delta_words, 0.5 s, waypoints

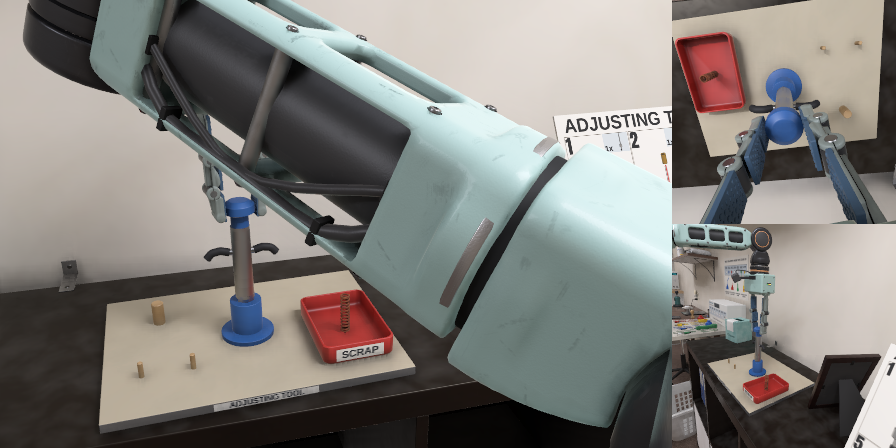R -120 269 731, 0 100 1, -91 0 -41, 36. Camera 466, 0 38 92, 100 1 0

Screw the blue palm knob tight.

R up 2 ccw 6 open 13
